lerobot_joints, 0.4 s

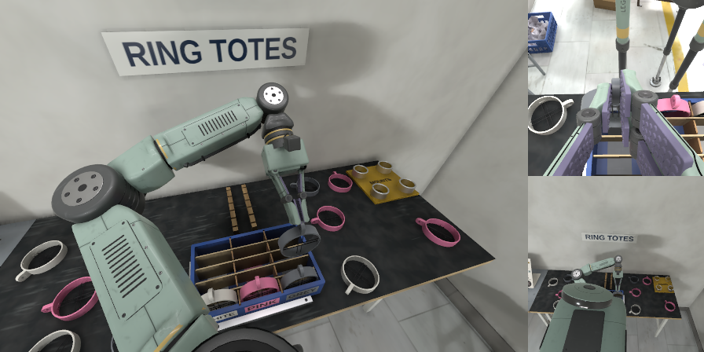R joints -38 100 74 107 21 109 92, 471 -143 236, -79 -5 -61, -2 100 -4, 7. Torso joints 611. Base. Head -13 40. Camera 239 -19 550, 75 -17 -64, -22 -97 0
{"j1.pos": -38.2, "j2.pos": 100.3, "j3.pos": 73.9, "j4.pos": 107.3, "j5.pos": 21.3, "j6.pos": 108.7, "j7.pos": 92.4, "grip.pos": 6, "t1.pos": 610.7, "forward.pos": 0.0, "left.pos": 0.0, "turn_left.pos": 0.0, "pan.pos": -13.0, "tilt.pos": 40.1}

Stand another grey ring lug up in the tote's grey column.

{"j1.pos": -38.9, "j2.pos": 95.7, "j3.pos": 79.3, "j4.pos": 110.6, "j5.pos": 27.7, "j6.pos": 106.2, "j7.pos": 95.4, "grip.pos": 0, "t1.pos": 610.4, "forward.pos": 0.0, "left.pos": -0.2, "turn_left.pos": 0.0, "pan.pos": -13.0, "tilt.pos": 40.1}
